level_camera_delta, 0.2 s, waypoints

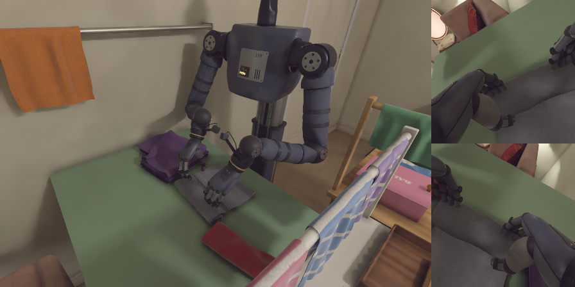R -63 574 705, 25 96 -11, -76 12 -64, 51, tips 15 14 124, 21 80 125, 4 80 125, -13 80 121, -28 83 110. L 20 574 592, -6 96 26, 76 -12 64, 51, tips 14 -14 124, 21 -80 125, 4 -80 125, -13 -81 122, -28 -83 110. Base. Camera 1441, 1 53 85, 100 -3 0

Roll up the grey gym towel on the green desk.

R477509480500500500504t500497500i500503500m500502500r500503500l500503500 L478509481500500500504t501503500i500497500m500497500r500497500l500497500 B500500500
